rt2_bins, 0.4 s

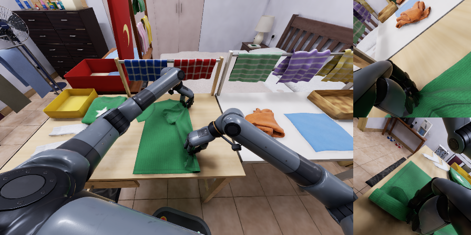R 396 12 806, -4 8 -100, -32 94 9, 0, tips 18 44 121, 25 59 125, 6 58 124, -13 52 121. L 688 112 806, -1 5 -100, -34 94 5, 0, tips 19 -43 121, 25 -59 125, 6 -57 124, -13 -53 121. Base. Head 15 47. Camera 128 20 1304, 66 18 -73, 26 -97 0

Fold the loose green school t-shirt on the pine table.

0 125 142 152 128 128 128 253 128 129 127 128 128 128 128 128 128 128 127 128 124 140 151 128 128 128 255 128 128 128 128 129 128 128 128 128 128 128 128 128 128 128 128 128
